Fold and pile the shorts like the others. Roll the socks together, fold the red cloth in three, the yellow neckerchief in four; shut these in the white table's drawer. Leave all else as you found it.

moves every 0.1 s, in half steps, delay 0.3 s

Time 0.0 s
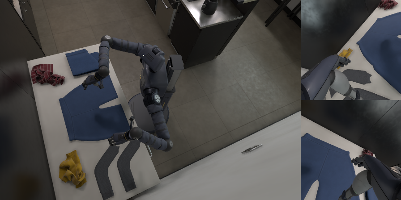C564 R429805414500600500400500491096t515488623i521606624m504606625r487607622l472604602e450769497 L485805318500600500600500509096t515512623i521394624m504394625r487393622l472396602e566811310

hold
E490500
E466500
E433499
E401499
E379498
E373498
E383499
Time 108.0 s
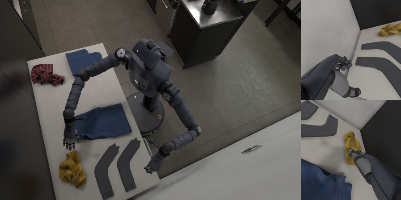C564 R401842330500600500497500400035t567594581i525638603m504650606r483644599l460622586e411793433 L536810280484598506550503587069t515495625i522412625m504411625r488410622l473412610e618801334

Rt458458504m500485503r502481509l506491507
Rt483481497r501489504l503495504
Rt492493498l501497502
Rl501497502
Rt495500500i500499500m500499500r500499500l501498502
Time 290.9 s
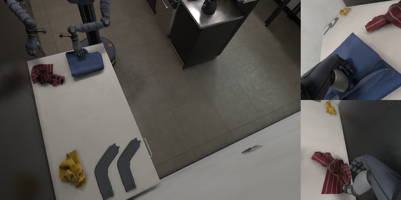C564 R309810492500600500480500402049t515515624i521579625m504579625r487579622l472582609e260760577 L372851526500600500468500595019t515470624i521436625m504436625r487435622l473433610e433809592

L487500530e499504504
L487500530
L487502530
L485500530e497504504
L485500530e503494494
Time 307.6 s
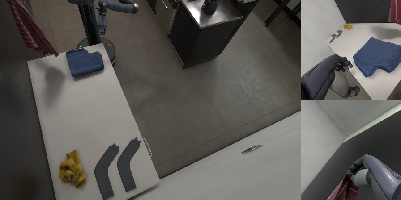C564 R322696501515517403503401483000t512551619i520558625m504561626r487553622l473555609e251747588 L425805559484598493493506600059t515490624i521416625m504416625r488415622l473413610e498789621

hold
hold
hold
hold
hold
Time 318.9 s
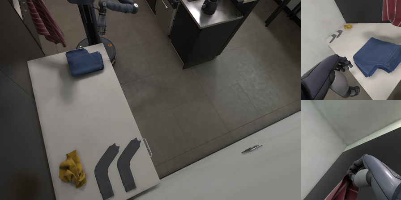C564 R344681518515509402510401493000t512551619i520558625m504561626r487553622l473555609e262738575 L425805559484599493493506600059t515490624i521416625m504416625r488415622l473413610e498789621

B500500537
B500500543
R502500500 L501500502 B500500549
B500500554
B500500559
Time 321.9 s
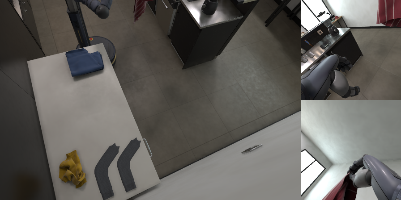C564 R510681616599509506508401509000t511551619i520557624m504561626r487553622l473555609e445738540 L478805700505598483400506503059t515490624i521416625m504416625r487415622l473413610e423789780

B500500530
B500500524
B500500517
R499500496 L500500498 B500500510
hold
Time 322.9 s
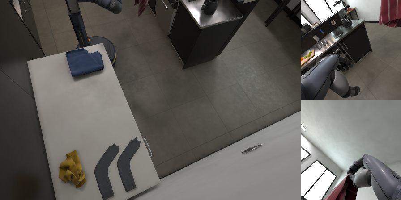C564 R515681641597509524506401510000t511551619i520557624m504561626r487553622l473555609e465738555 L468805718508598485401506485059t515490624i521416625m504416625r487415622l473413610e401789787

B527499477
R502500498500502500500 L502500498 B532499472
B537499470
L502500498 B541499468
R504502501i500478490 B545498463
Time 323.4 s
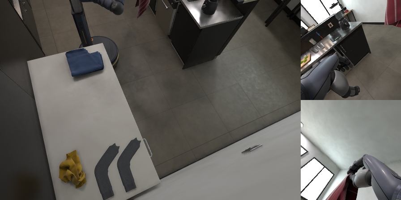C564 R524681635598509518507401510000t511551619i520557624m504561626r487553622l473555609e469738551 L482805715508598484401506491059t515490624i521416625m504416625r487415622l473413610e418789787

B549498459
B553498458
B557498455
B560497451
B563497448
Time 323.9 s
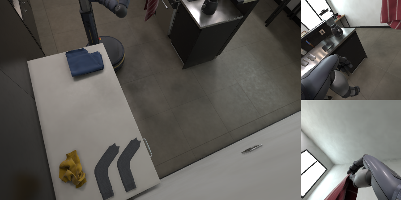C564 R544681617600509503508401509000t511551619i520557625m504561626r487553622l473555609e479738542 L514805702505598483400506505059t515490624i521416625m504416625r487415622l473413610e466789782

R502500496 B566497447
B568497446
B570496443
B572496441
Rl500499500 B574496440
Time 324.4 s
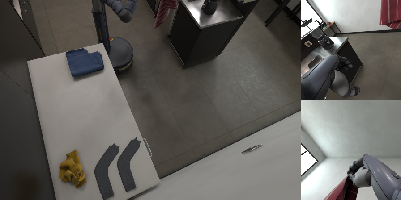C564 R564681594599509486510401507000t511551619i520557625m505561626r487553622l473555609e486738531 L549805683502598483403506522059t515490624i521416625m504416625r488415622l473413610e510789771

B575496440
B576495439
L499500496 B576495439
R497500497m500485493 B576495439
B576495440
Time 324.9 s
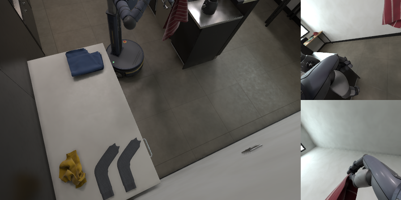C564 R584681558593509465511401505000t511551619i520557625m505561626r487553622l473554609e494738515 L588805648498598483410506543059t515490624i521416625m504416625r487415622l473413610e570789743

B576495440
B575495441
B574496442
B572496443
B570496444
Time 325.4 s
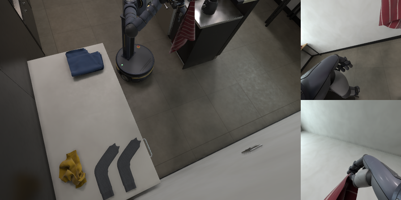C564 R595681517582509444512401502000t511551619i520557625m503560626r487553622l473554609e497738496 L620805603494598484422506563059t515490624i521416625m504416625r488415622l473413610e625789699

Ri499477489 L499498501 B568496445
B566496448
Rt509527482 B563496450
B559496453
B556497457
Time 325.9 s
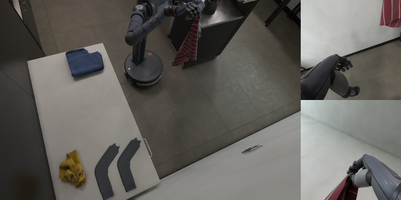C564 R597681477568509428512401499000t511551619i521557625m503560626r487553622l473554609e497738477 L641805556491598485438506578059t515490624i521416625m504416625r488415622l473413610e666789649

B553497460
B549498463
B545498466
B541498470
R500498504 B537498474
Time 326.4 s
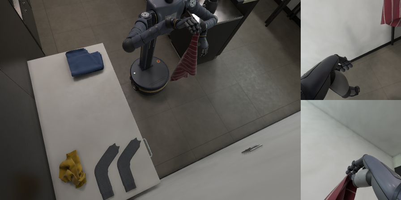C564 R592681444554509416512401497000t512552619i524555625m503560626r487553622l473554609e494738463 L649805514488599487453506588059t515490624i521416625m504416625r487415622l473413610e691789601

B532499479
B527499483
L502500505 B522499486
R500498504 B518499490
B513500494
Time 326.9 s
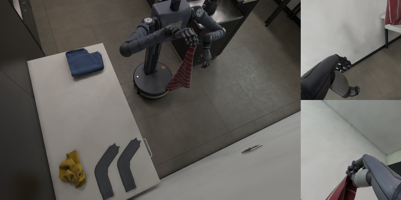C564 R585681422543509410511401496000t512552619i524555625m503560626r487553622l473554609e490738453 L650805485487599489464506593059t515490624i521416625m504416625r488415622l473413610e702789566

L499498502 B507500496
B504500498
B509500498
B522500498
B537500500
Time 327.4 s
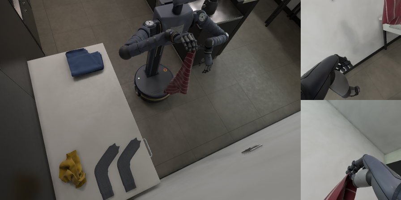C564 R583681414540509409511401495000t512552619i524555625m503560626r487553622l473554609e489738449 L651805474487599489468506594059t515490624i521416625m504416625r488415622l473413610e706789554

B549500504
B556500505
B560501505
B559501506
B553501504
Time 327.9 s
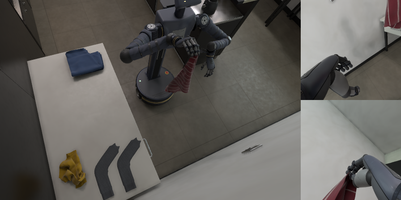C564 R586680402539508408511401495000t512552619i524555625m503560626r487552622l473554609e494738437 L655805461487598489469507595059t515490624i521416625m504416625r488415622l473413610e711789539

B544501502
B531501502
B516501502
B505501498
B501501490
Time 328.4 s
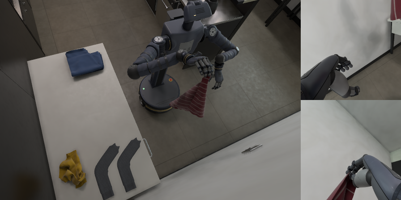C564 R600681374539509409511401495000t512552619i524555625m503560626r487552622l473554609e506738409 L668805434486599489468506595059t515490624i521416625m504416625r488415622l473413610e723789513

B502501480
B504501471
B506501464
R498502495 L500502496 B508500457
B509500450
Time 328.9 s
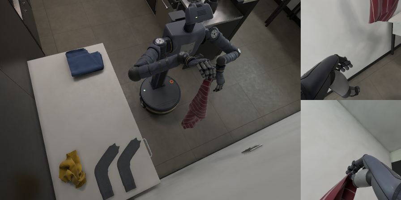C564 R597680371537508407511401495000t512552619i524555625m503560626r487552622l473554609e504738408 L667805429486598489471506595059t515490624i521416625m504416625r488415622l473413610e725789503

L497498501 B510500443
B511500437
B512500432
L498500498 B513500427
R498500500 B514500423
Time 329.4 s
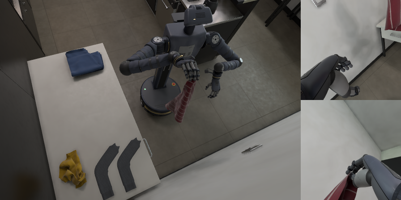C564 R576681368522509403510401493000t512552619i524555625m503560626r487552622l473554609e490738419 L654805414485598492486506599059t515490624i521416625m504416625r487415622l473413610e723789481

B515500418
R496500502 B515500416
B515499414
Rt508526483 B515499413
B515499413
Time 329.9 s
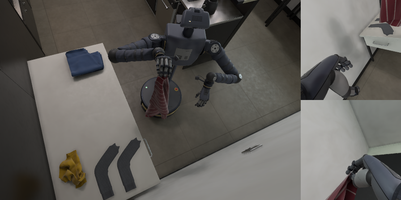C564 R540681371495509400508401491000t512552619i524555625m503560626r487552622l473554609e471738443 L627805394483598496513506599059t515490624i521416625m504416625r488415622l473413610e711789441

B515499415
B515499417
B514499420
B514499424
B513500429
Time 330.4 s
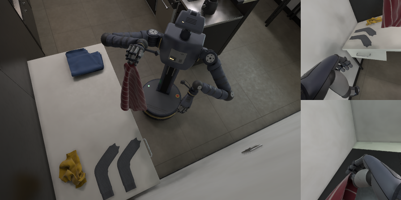C564 R500681387465509407505401489000t512553619i524555625m503560626r487552622l473554609e457738477 L590805383483599502543506590059t515490624i521416625m504416625r488415622l473413610e685789401

B512500435
Ri495479490 B510500441
R503498500 B509500448
B508500455
Rr500499500 L503500500 B507500463
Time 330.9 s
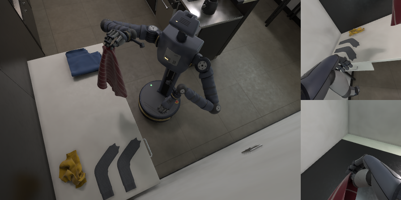C564 R471681410442509419502401488000t512553618i524555625m503560626r487552622l473554609e454738508 L557805381484599506565506576059t515490624i521416625m504416625r488415622l473413610e653789374

R503500497 B505500472
B504500481
B502500490
R503498497 L504500499
hold
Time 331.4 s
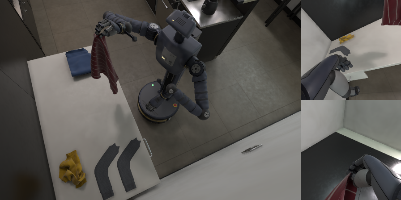C564 R458681427430509430500401488000t512553619i524555625m503560626r487552622l473554609e456738526 L538805385485599508576506564059t515490624i521416625m504416625r488415622l473413610e632789363

hold
hold
hold
hold
R501500501
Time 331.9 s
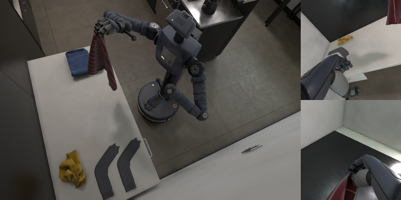C564 R457681428428509431500401488000t512553618i524555625m503560626r487552622l473554609e456738528 L537805386485598509577506563059t515490624i521416625m504416625r488415622l473413610e630789362

hold
hold
hold
hold
hold
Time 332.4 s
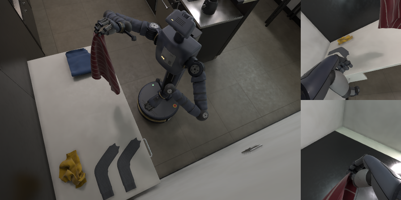C564 R457681428428509431500401488000t512553618i524555625m503560626r487552622l473554609e456738528 L537805386485598509577506563059t515490624i521416625m504416625r488415622l473413610e630789362

hold
hold
hold
hold
hold
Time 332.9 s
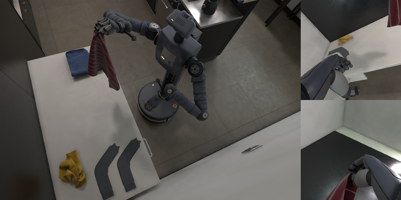C564 R457681428428509431500401488000t512553618i524555625m503560626r487552622l473554609e456738528 L537805386485598509577506563059t515490624i521416625m504416625r488415622l473413610e630789362

hold
hold
hold
hold
hold
